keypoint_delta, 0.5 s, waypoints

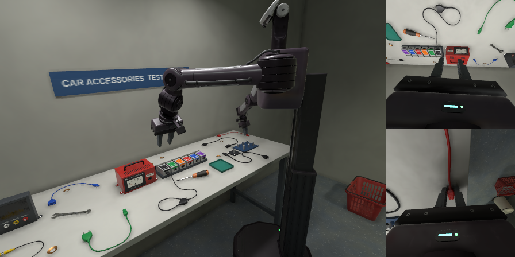R 476 596 1678, 16 96 -25, 84 0 54, 18. L -132 269 710, -25 88 41, -86 0 -52, 34. Base. Camera 610, -2 29 96, 100 5 0

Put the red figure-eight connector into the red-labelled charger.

R497466500518501510489501493 L500499502501500500501501500 B500500500
